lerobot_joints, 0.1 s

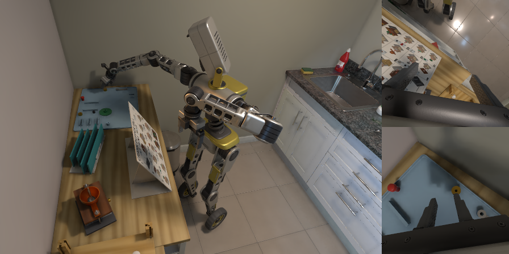R joints 91 87 -118 51 -94 41 38, 329 -807 72, 23 -49 -84, -90 -43 0, 36. L joints 131 45 -100 108 -57 99 -116, 364 173 344, 0 0 -100, 0 100 0, 110. Torso joints 479. Base. Camera 877 708 1047, -52 -54 -66, -77 64 8
{"right_j1.pos": 90.6, "right_j2.pos": 87.0, "right_j3.pos": -117.8, "right_j4.pos": 51.3, "right_j5.pos": -93.5, "right_j6.pos": 40.9, "right_j7.pos": 38.4, "right_grip.pos": 32, "left_j1.pos": 130.6, "left_j2.pos": 44.9, "left_j3.pos": -100.3, "left_j4.pos": 108.4, "left_j5.pos": -57.1, "left_j6.pos": 98.8, "left_j7.pos": -116.5, "left_grip.pos": 100, "t1.pos": 479.5, "forward.pos": 0.0, "left.pos": 0.0, "turn_left.pos": 0.0}

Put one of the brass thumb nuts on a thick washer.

{"right_j1.pos": 83.7, "right_j2.pos": 82.5, "right_j3.pos": -120.6, "right_j4.pos": 43.1, "right_j5.pos": -89.7, "right_j6.pos": 34.2, "right_j7.pos": 44.7, "right_grip.pos": 32, "left_j1.pos": 130.6, "left_j2.pos": 44.9, "left_j3.pos": -100.3, "left_j4.pos": 108.4, "left_j5.pos": -57.1, "left_j6.pos": 98.8, "left_j7.pos": -116.5, "left_grip.pos": 100, "t1.pos": 479.5, "forward.pos": 0.0, "left.pos": 0.0, "turn_left.pos": 0.0}
